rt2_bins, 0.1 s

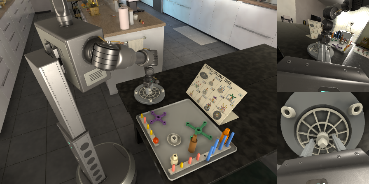R 545 -60 838, 0 0 -100, -97 -24 0, 60. L 482 209 988, 30 -95 0, -95 -30 0, 0. Base. Camera -272 -827 1753, 52 57 -64, 71 -70 -5

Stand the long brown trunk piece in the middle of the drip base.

0 127 122 142 128 128 128 117 128 128 128 128 128 128 254 128 128 128
